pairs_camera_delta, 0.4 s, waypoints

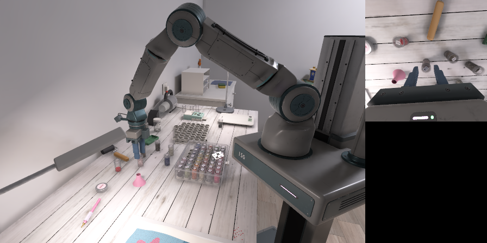R -179 132 909, 1 93 37, 27 -36 89, 40. Base. Camera 1276, 0 -93 -37

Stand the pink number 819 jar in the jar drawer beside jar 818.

position x=+0 y=+2 z=+1 rotation rx=-0.1 ry=-0.1 rz=+0.1 grip=-17 | base forward=+0 left=+0 turn_left=+0.0
